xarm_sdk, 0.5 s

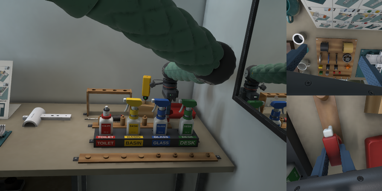R 868 -535 889, 0 0 -100, 98 19 0, 23. L 717 569 1107, 0 0 -100, 0 -100 0, 110. Base. Camera -257 -467 1383, 93 5 -35, 8 -99 7
right.set_servo_cartesian([868.3, -534.8, 888.6, -179.8, 0.1, 100.9])
right.set_gripper_position(180)
left.set_servo_cartesian([716.6, 569.1, 1107.1, 179.9, 0.1, 0.0])
left.set_gripper_position(850)
base.move(0.0, 0.0, 0.0)

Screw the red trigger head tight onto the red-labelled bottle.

right.set_servo_cartesian([867.8, -534.0, 906.5, -180.1, -0.2, 100.9])
right.set_gripper_position(0)
left.set_servo_cartesian([716.6, 569.1, 1107.1, 179.9, 0.2, 0.0])
